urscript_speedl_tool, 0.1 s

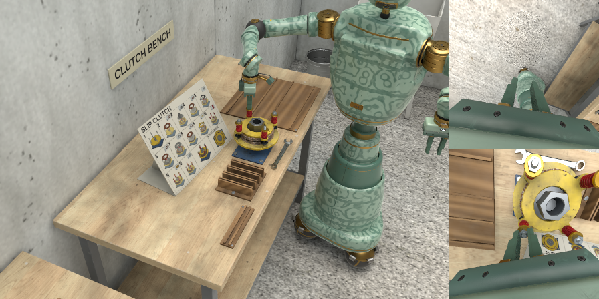R 98 1113 1663, 0 100 0, -7 0 -100, 16. L 732 1057 1289, 0 100 1, -97 0 24, 27. Base. Camera 1273, 0 63 78, 100 1 0

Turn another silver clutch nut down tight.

speedl(in_tool([-0.001, 0.005, 0.002, 0.00, 0.00, 2.03]), a=5) # right
rq_move(255) # right
speedl(in_tool([0.000, 0.000, 0.000, 0.00, 0.00, 0.00]), a=5) # left
rq_move(191) # left
set_base([0.000, 0.000, 0.00])
